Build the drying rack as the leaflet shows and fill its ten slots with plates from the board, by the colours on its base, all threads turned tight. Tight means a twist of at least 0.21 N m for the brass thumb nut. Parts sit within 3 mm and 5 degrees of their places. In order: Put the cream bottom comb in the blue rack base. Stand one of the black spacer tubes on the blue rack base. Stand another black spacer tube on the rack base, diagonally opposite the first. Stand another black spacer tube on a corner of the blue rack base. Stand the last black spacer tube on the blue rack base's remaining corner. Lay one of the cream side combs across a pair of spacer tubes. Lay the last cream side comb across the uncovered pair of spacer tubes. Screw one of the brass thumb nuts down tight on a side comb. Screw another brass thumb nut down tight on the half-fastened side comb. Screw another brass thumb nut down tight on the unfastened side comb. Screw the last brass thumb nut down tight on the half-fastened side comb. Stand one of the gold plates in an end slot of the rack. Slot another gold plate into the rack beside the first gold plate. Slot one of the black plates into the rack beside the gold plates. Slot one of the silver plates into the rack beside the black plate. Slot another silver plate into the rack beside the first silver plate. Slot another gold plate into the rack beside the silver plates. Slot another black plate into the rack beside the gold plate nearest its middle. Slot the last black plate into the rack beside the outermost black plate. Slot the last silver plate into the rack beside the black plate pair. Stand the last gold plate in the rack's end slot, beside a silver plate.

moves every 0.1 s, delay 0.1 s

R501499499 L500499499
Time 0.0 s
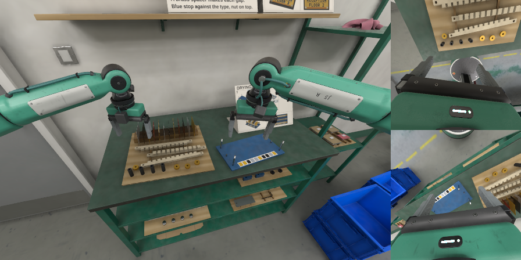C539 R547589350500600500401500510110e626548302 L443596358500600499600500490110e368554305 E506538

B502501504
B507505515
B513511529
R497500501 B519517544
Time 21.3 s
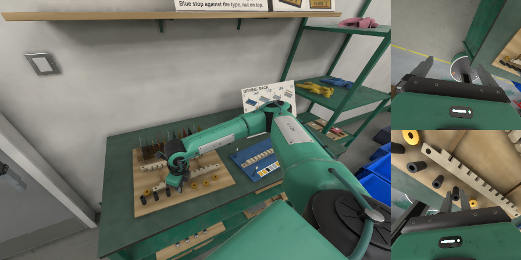C539 R485650335500600500536500593017e573576361 L375596293500600499584500554110e348554205 E468538

hold
hold
R501488499
R503477501
R514471508
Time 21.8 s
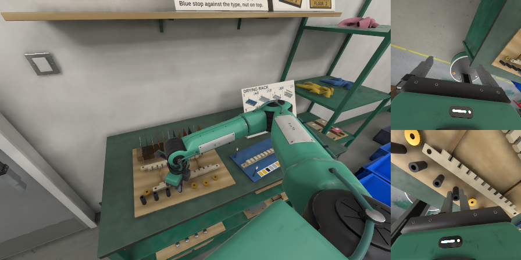C539 R486646335500600500536500593017e574574361 L375596293500600499584500554110e348554205 E468538

R527472516e532482493
R537476523e541483488
R541481526e545487484
R542485527500501500500e545490482
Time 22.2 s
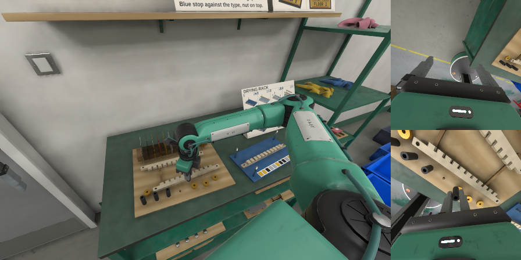C539 R499637344500600500536500593017e590568356 L375596293500600499584500554110e348554205 E468538

R542486528 Le500501501
R542488527
R542486529
R543489527
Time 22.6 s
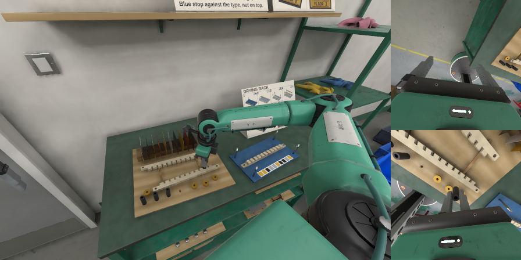C539 R516631356499600500537500593017e608564347 L374596293500600499584500554110e348554205 E468538

R543488528
R542489528
R542489528500501499500
R542490528
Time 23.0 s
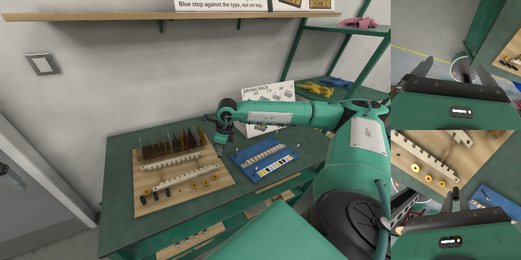C539 R533626368500600500537500593017e621563337 L374596293500600499584500554110e348554205 E468538

R543491528
R542494527
R539499525
R528506518
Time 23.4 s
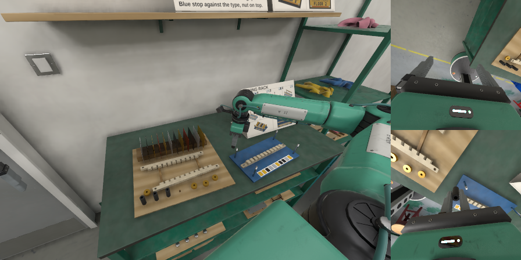C539 R551624380500600499537501593017e628563329 L374596293500600499584500554110e348554205 E468538

R516511510
R506511504
R501507500
R499503498
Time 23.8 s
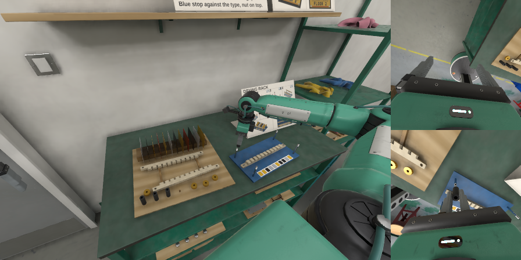C539 R555629383500600499537500593017e630564328 L374596293500600499584500554110e348554205 E468538

hold
R500499499
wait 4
R499498498
hold
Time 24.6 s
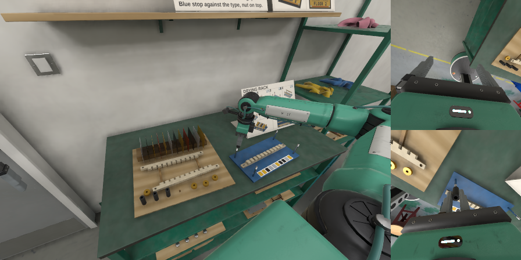C539 R555629383500600500537500593017e629564328 L374596293500600499584500554110e348554205 E468538

hold
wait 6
R499501499
R498503500500501501500
R499503500
